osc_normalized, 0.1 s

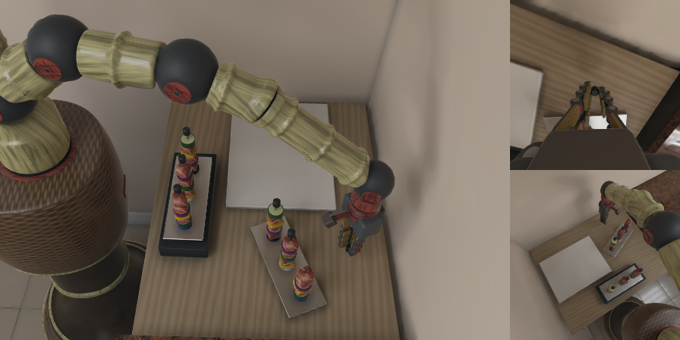R 755 -263 75, 1 0 -100, 23 -97 0, 15. Base. Camera 439 -770 1138, 9 58 -81, 99 -13 1

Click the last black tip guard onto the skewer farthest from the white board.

[-0.045, -0.026, 0.138, 0.000, 0.000, 0.000, 0.87, 0.000, 0.000, 0.000]
